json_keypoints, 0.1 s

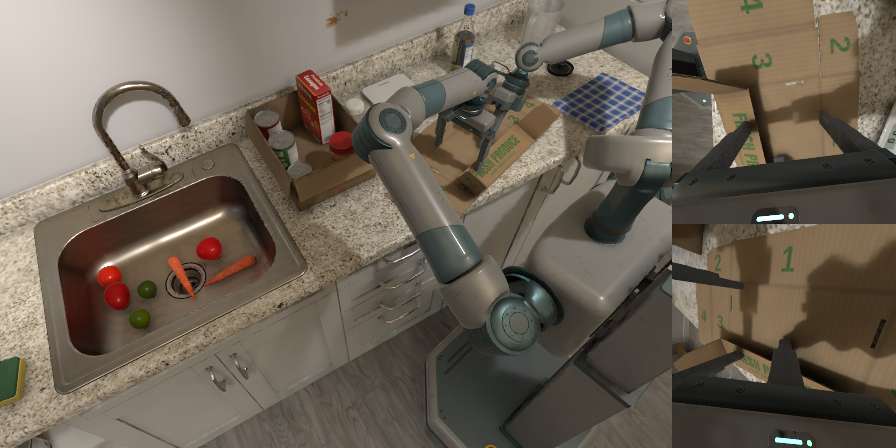R 477 -257 165, -4 51 -86, 7 -85 -52, 0. L 491 -155 188, 5 0 -100, 100 8 5, 127. Base. Camera -27 635 1113, 49 -33 -81, -64 -77 -8
{"right": {"points": [480.9, -319.2, 267.4, 475.8, -248.9, 169.7, 477.3, -266.0, 159.4]}, "left": {"points": [484.3, -155.1, 308.0, 564.0, -149.0, 192.0, 417.3, -161.0, 184.3]}, "base": [0.0, 0.0, 0.000]}

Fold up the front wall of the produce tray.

{"right": {"points": [480.8, -318.5, 251.4, 475.0, -250.0, 152.6, 476.4, -267.3, 142.5]}, "left": {"points": [494.3, -155.8, 304.0, 576.3, -148.9, 189.5, 429.2, -161.0, 179.0]}, "base": [-0.1, -0.1, 0.000]}
